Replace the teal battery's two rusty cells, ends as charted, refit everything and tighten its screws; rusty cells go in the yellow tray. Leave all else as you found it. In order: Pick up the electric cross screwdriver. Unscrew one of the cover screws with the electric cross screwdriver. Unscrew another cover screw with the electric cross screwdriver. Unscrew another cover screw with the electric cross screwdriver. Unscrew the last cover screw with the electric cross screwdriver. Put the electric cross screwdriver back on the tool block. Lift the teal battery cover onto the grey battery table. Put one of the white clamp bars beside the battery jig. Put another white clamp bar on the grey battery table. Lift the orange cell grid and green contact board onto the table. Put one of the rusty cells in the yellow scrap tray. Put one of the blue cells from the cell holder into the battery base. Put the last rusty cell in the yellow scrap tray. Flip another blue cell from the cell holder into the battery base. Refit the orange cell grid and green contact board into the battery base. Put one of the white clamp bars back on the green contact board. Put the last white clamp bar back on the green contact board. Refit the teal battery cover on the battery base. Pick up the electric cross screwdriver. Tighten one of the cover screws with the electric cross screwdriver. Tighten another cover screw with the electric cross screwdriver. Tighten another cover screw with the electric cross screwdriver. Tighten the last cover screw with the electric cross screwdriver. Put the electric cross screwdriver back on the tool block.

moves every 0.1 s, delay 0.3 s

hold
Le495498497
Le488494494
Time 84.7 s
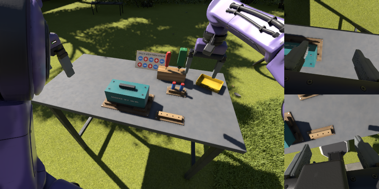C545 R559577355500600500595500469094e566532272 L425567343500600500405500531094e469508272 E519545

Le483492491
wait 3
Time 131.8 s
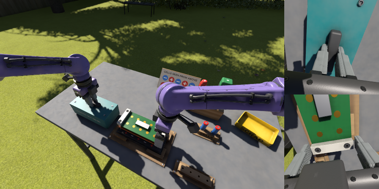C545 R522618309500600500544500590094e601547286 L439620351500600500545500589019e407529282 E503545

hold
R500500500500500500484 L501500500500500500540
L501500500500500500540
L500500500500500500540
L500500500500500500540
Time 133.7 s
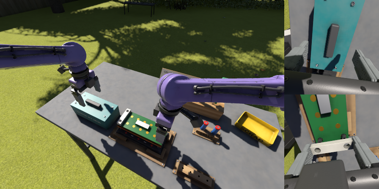C545 R522609309500600500544500590085e601543284 L440605350500600500545500590094e408525278 E503545

R553548506e537535479 L566496467
R541557505e527535485 L565501467
R524560503e515532495 L560512469
R511557501e505527503 L552526473
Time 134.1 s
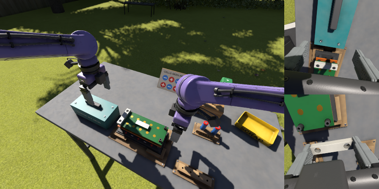C545 R538614312499600500544501590085e612548278 L457597342500600500545500589094e414518273 E503545

R503545500e499520507 L535542482
R500531500 L518553491
R499516500 L505550497
L500540499
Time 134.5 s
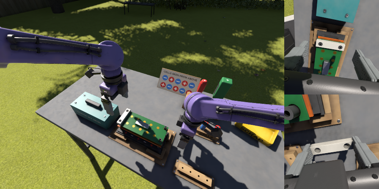C545 R546634313500600499544500590085e619559275 L477601332499600500545500589094e425514273 E503545

L499523500
hold
hold
R500500500
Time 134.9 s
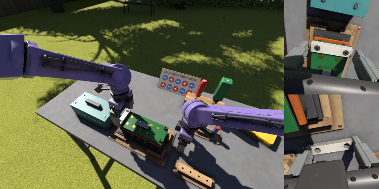C545 R546640312500600500544500590085e618563276 L480617330500600500545500589094e430517279 E503545

hold
R500500500500500500510 L500500500500500500484
hold
hold
R500500500
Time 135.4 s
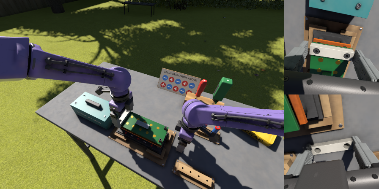C545 R546640313500600500544500590085e618563276 L480619330500600500545500589094e430518281 E503545

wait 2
R500486500 L500490500
R498470500 L500479500
R491450502e497477497 L500469500
R482440502e489472503 L499467502
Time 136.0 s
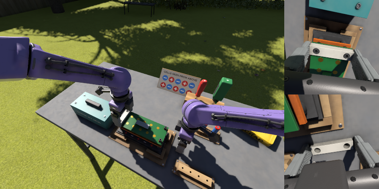C545 R546640313500600500544500590094e618563276 L480619330500600500545500589085e430518281 E503545

R467439505e476468514 L496469515
R453444508e464465522 L493474532
R442451510e453466528 L490489551
R437455511e447467527 L487506563
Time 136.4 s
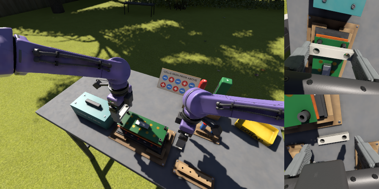C545 R543624313500600500544500590094e617557276 L480609331500600500545500589085e429516277 E503545

R436457511e444470523 L486518570
R437461510e443474519 L485524571
R439476509e444484518 L486526571
R445497508e450496519 L486530567
